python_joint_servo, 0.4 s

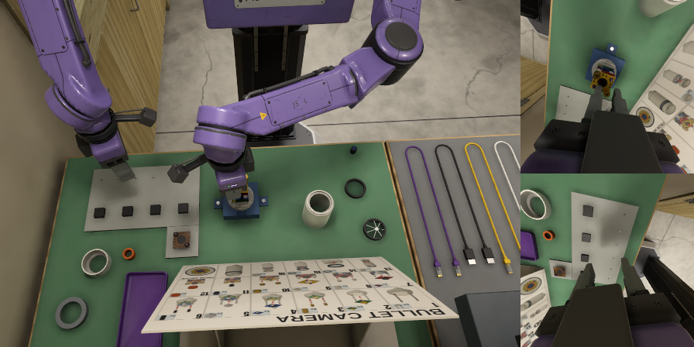R joints 156 25 -5 116 -20 -47 92, 440 -346 121, 0 0 -100, -93 -36 0, 50. L joints 81 -9 98 59 -64 -116 -154, 505 -124 112, 0 1 -100, 98 18 0, 21. Torso joints 766. Base. Camera 833 -86 796, -46 3 -89, 6 100 0
right.servo_j([2.720, 0.436, -0.089, 2.025, -0.353, -0.820, 1.598])
right.gripper.move(0.050)
left.servo_j([1.422, -0.158, 1.716, 1.034, -1.114, -2.017, -2.686])
left.gripper.move(0.021)
torso.move(0.766)
base.move(0.000, 0.000, 0.000)

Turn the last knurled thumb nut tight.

right.servo_j([2.721, 0.436, -0.089, 2.025, -0.352, -0.821, 1.598])
left.servo_j([1.509, -0.150, 1.592, 1.032, -1.019, -1.910, -1.696])
